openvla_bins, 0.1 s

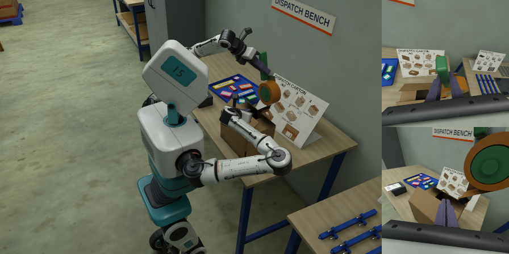R 283 -80 1472, 48 -15 86, 85 32 -42, 2. L 346 -262 1366, 75 43 50, 42 28 -87, 22. Base. Camera 2074, -3 -77 -64

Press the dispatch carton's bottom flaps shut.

127 118 144 133 129 124 84 134 138 120 133 127 129 0 128 128 128
